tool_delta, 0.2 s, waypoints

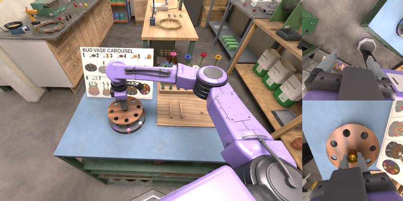R -135 517 410, -1 100 0, -14 0 99, 29. L -543 193 49, 0 100 0, 92 0 38, 94. Base. Head -23 50. Camera 636, 0 76 65, 100 0 0

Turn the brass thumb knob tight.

R500500499500500572496 L500500500 B500500500
